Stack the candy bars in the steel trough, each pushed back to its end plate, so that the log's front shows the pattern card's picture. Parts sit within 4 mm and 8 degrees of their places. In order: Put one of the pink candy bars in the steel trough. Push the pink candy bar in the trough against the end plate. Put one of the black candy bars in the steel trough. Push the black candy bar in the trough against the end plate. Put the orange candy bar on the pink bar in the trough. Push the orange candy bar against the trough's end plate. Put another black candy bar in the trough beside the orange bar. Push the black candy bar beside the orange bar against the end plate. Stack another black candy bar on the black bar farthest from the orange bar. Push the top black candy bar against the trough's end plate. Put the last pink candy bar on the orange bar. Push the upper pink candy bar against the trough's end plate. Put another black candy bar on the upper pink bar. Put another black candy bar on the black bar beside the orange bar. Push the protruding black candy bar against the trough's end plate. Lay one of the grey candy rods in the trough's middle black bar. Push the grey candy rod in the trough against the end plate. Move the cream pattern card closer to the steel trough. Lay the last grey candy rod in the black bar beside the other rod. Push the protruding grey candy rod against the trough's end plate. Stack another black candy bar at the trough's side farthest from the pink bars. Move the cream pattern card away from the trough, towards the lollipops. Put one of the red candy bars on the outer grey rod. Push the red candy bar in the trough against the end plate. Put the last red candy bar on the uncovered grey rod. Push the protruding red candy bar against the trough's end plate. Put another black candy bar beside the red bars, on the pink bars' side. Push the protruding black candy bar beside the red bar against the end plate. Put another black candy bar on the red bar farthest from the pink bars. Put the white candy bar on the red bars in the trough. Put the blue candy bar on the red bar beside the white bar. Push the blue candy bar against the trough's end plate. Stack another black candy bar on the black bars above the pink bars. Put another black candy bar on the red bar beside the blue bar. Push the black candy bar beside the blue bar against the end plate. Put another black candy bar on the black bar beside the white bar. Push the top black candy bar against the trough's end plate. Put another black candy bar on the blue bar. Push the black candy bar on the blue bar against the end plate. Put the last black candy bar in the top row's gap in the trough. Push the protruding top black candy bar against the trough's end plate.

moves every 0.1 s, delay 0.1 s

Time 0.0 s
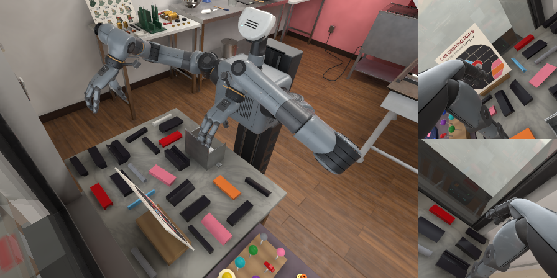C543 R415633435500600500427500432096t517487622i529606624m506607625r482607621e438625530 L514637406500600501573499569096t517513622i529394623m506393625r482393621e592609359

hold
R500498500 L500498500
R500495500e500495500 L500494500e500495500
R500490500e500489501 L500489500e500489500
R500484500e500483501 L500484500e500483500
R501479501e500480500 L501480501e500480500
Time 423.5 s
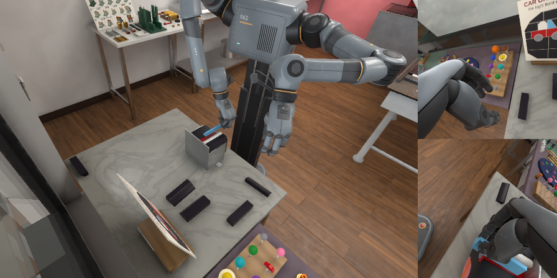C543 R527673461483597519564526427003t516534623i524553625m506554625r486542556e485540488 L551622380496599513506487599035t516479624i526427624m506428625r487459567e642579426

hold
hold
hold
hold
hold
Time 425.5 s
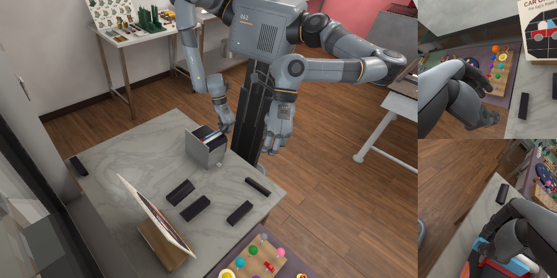C543 R528679459485598513565519426006t516532624i524555625m506555625r486542556e481549487 L551622380496599513506487599035t516479624i526427624m506428625r487459567e643578426

R501500501t500499500i500502500m500503500
R507500505497500502500t500495500i501509501m500507500r500499502
R513501511494500505500t500491500i501512500m500510500r500499505e521495491
R518501516492500509500t501493500i501509499r500500506e527497489
R517501519491500511500t501498500r500499505e534498487
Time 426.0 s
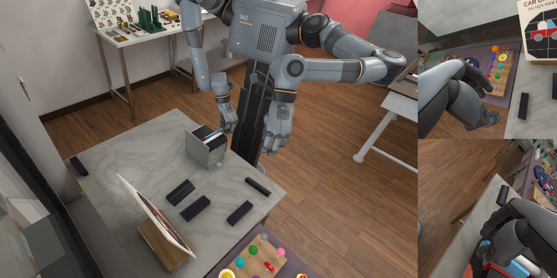C543 R531679462480598507564518425022t516526624i525564626m506564624r487541559e485548485 L551622380496599513506487599035t516479624i526427624m506428625r487459567e642579426

R510501517493500508500t500502500r500499505e523500491
R503501512t500503500r500499504e506503497
R496502511499500501500e495505500
R491502511r500500502e485507503
R491502507e482507504
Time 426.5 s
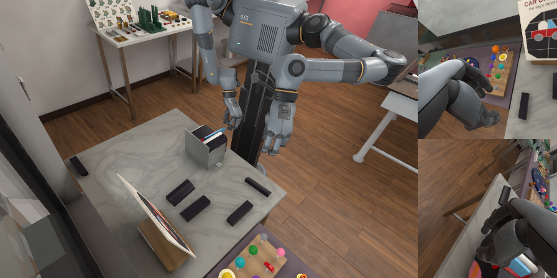C543 R534680469471596499562518423023t517527624i525567624m506567625r487541566e494549481 L551622380496599513506487599035t516479624i526427624m506428625r487459567e643579426

R493501503e483506505
R492501497e483504506
R489500490e482502508
R485500486e481501509
R483500484e481501510
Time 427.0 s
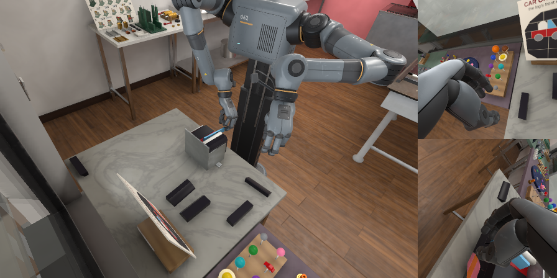C543 R528680468471596499562518423023t517527624i525567624m506567625r487540567e484551485 L551622380496599513506487599035t516479624i526427624m506428625r487459567e642579426

R485499487
R490499491
R495500495
R500500499
R504496504
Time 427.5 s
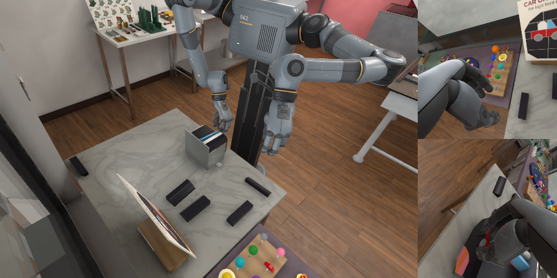C543 R523680463471596499562518424023t517527624i525567624m506566624r487540567e477552488 L551622380496599513506487599035t516479624i526427624m506428625r487459567e642579426

R508492508
R509486509
R507481506
R503487504
R501496502
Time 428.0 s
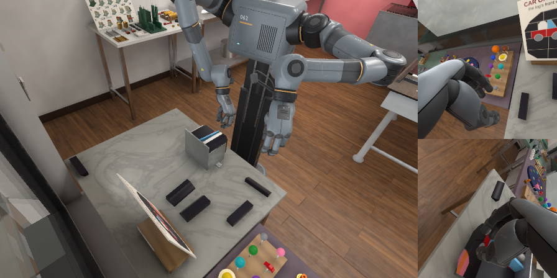C543 R526673466471596499562518423023t517527624i525567624m506567624r487540567e479546489 L551622380496599513506487599035t516479624i526427624m506428625r487459567e642579426

R500500500
hold
hold
hold
R497496498t500494500i501506500m500506500
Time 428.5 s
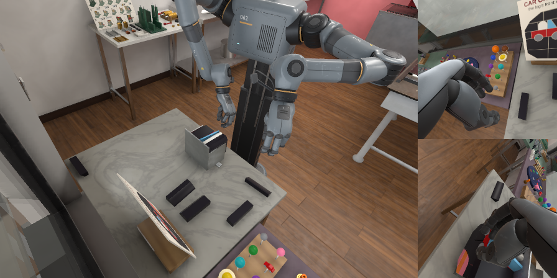C543 R526673466471596499562518423023t517527624i525567624m506567624r487540567e480545489 L551622380496599513506487599035t516479624i526427624m506428625r487459567e642579426

R493494496t500489500i501511500m500512500
R489493494t500484500i501516500m500516500
R486494492499499499500t500486500i501513500m500513500
R483495491498499498500e477502516
R479496490498499498500e472506520
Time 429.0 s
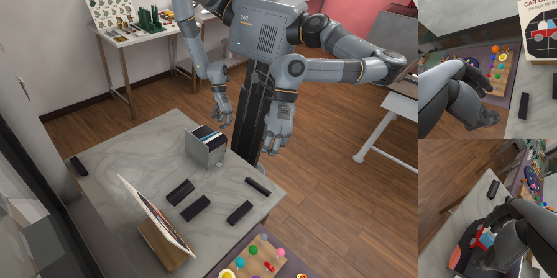C543 R521670463472596498563517424055t517511624i527583625m506583625r487540567e476543493 L551622380496599513506487599035t516479624i526427624m506428625r487459567e643579426

R473498488497498497500
R469501487496498496500
R465503487496497495500
R465504489495497495500
R471504493495497495500
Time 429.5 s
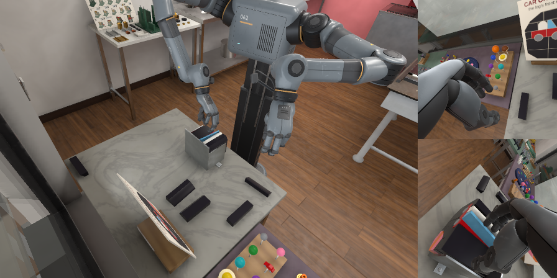C543 R505670456479597490567507426060t517508624i527585624m506585625r487540567e457550509 L551622380496599513506487599035t516479624i526427624m506428625r487459567e643579426

R479504497496498496500
R489502499497499498500
R497500500
hold
hold
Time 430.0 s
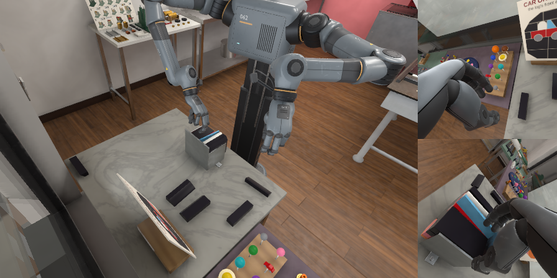C543 R497672454483597484569500427060t517508624i527585624m506585625r487540567e447561524 L551622380496599513506487599035t516479624i526427624m506428625r487459567e642579426

hold
R500500500
R500503500500500499500
R501509500
R502513500
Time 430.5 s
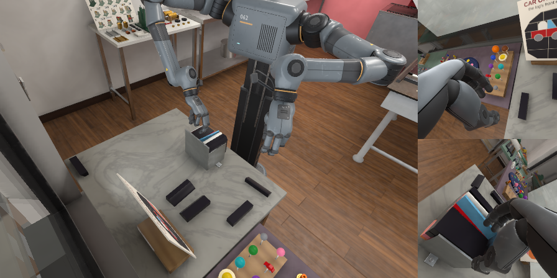C543 R497673454484597484569500427060t517508624i527585624m506585625r487540567e447562524 L551622380496599513506487599035t516479624i526427624m506428625r487459567e642579426

R502514499
R501512499
R500509500
R500505499
R502503498501500500500
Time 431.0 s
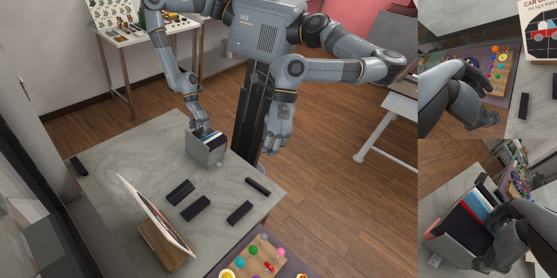C543 R498679454484597484569499427060t517508624i527585624m506584624r487540567e446568522 L551622380496599513506487599035t516479624i526427624m506428625r487459567e643579426

R504503497
R504503496m500502500
R504503497
Rm500502501
R501503500
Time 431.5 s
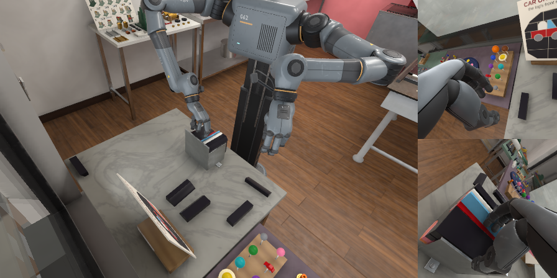C543 R499679452485598484569499427059t517508624i527584624m506585624r487540567e447568521 L551622380496599513506487599035t516479624i526427624m506428625r487459567e642579426

Ri500502500m500502501
hold
hold
R498503503
R495503506
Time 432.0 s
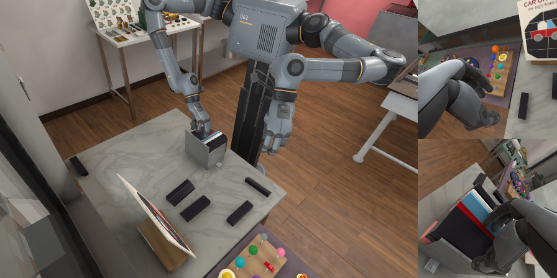C543 R499679452485597484569499427060t517508624i527584624m506586625r487540567e447568521 L551622380496599513506487599035t516479624i526427624m506428625r487459567e642579426

R496502505
R498500503m500499500
R499494501i500499500
R499489501
R500485501
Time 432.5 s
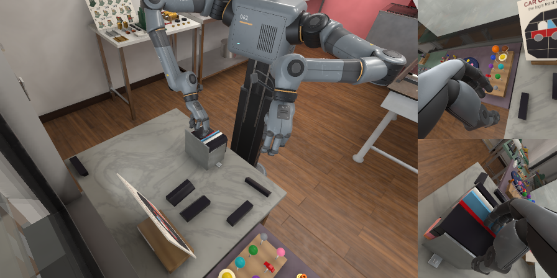C543 R498677454484598485569500427061t517508624i527585624m506586625r487540567e447567522 L551622380496599513506487599035t516479624i526427624m506428625r487459567e643579426

R500483500
R500488500
hold
hold
hold
